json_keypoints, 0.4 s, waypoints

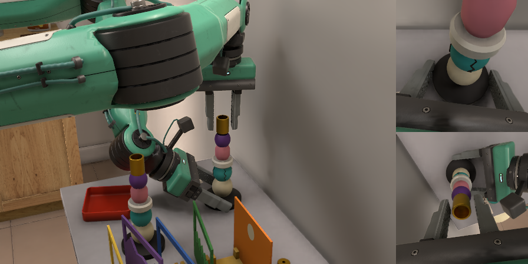R 640 -64 175, -1 0 -100, -98 21 1, 34. L 638 -64 15, 81 -15 -57, -18 -98 0, 76. Camera 344 -905 590, 25 86 -44, 96 -29 -2
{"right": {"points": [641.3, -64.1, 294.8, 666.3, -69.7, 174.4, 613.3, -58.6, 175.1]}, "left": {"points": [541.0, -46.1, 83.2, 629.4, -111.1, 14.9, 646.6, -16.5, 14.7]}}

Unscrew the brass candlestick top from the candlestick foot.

{"right": {"points": [640.0, -64.2, 295.0, 650.7, -60.6, 174.9, 627.7, -67.9, 175.1]}, "left": {"points": [541.2, -46.2, 83.0, 630.6, -106.2, 14.8, 646.0, -21.5, 14.7]}}
